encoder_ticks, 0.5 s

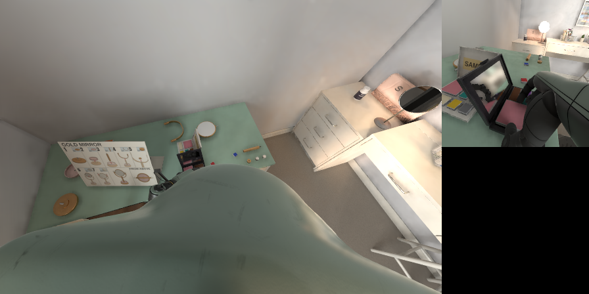R joints -72 -8 99 -49 -102 140, 359 247 20, 49 17 -86, 44 -90 7, 31, tips 22 22 132, 21 90 133, 8 54 75, -13 52 68. Torso joints 682. Base. Camera 94 10 884, 47 7 -88, 15 -99 0
1225,1961,3175,1488,893,3641,31,22,22,132,21,90,133,8,54,75,-13,52,68,682,0,0,2048

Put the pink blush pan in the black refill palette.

1221,1963,3161,1489,898,3656,16,22,30,130,22,84,131,8,54,75,-13,52,68,682,0,0,2048
